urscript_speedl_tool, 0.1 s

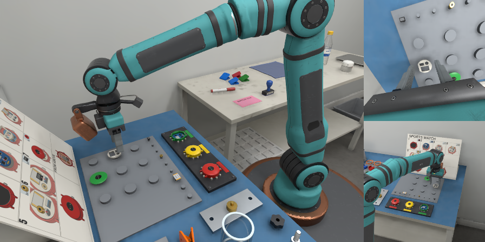R -218 448 593, 0 100 0, 48 0 -88, 52. Camera 1302, -2 53 85, 100 3 0

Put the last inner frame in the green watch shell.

speedl(in_tool([-0.011, -0.004, 0.041, 0.00, 0.00, 0.00]), a=5)
rq_move(135)
